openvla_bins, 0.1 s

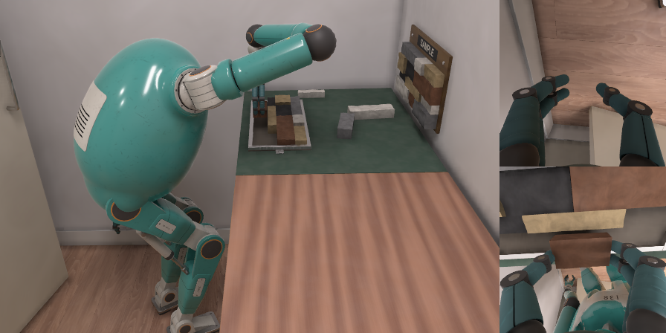R 32 -207 1621, 3 88 48, -4 48 -88, 77, tips 0 -48 145, 12 45 146, -12 45 146. L -575 265 2110, -2 85 53, -1 53 -85, 40, tips 0 29 146, 12 -28 147, -12 -28 147. Base. Camera 1484, -3 -87 -49

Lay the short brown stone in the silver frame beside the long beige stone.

128 130 129 128 127 127 125 128 128 128 128 128 128 128 128 128 128 128 128 128 128 128 81 128 128 128 128 128 128 128 128 128 128 128 128
